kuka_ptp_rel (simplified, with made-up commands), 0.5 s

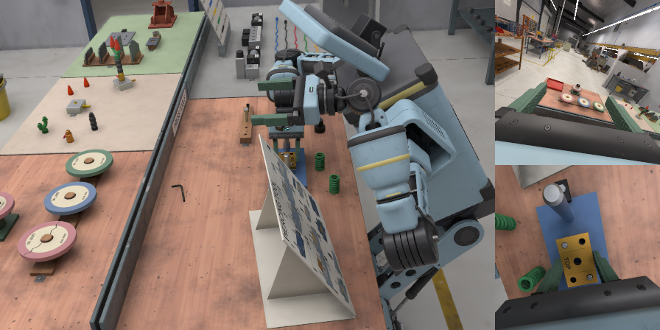R joints 110 40 -84 132 -96 82 3, 361 -86 61, 0 23 -97, 100 0 0, 56. L joints 73 80 23 129 77 -76 -137, 413 410 512, 99 -11 -7, -10 -98 16, 110. Torso joints 373. Base. Camera 363 1425 1013, 7 -84 -54, -100 -4 -7

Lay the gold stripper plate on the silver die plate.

R: PTP_REL {A1 -0.28, A2 0.05, A3 -0.14, A4 -0.11, A5 -0.26, A6 -0.18, A7 -0.13}
R: GRIP(67.9)
L: PTP_REL {A1 -0.01, A2 0.04, A3 -0.07, A4 -0.01, A5 -0.02, A6 0.06, A7 0.02}
